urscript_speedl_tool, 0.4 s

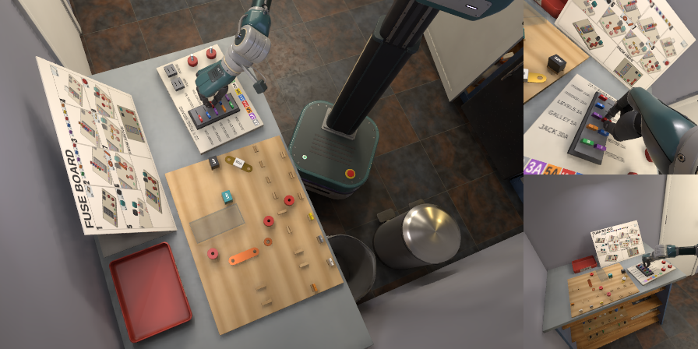R -56 998 532, -6 100 -2, -91 -7 -42, 0, tips 15 40 123, 18 54 126, 6 45 63, -10 43 56, -22 41 51. Base. Camera 1045, 8 95 31, 100 -8 0

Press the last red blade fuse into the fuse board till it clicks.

speedl(in_tool([0.000, 0.003, -0.010, 0.00, 0.00, 0.00]), a=5)
rq_move(255)
set_thumb([0.000, 0.000, 0.000])
set_index([0.000, 0.000, 0.000])
set_middle([0.000, 0.000, 0.000])
set_ring([0.000, 0.000, 0.000])
set_little([0.000, 0.000, 0.000])
set_base([0.000, 0.000, 0.000])
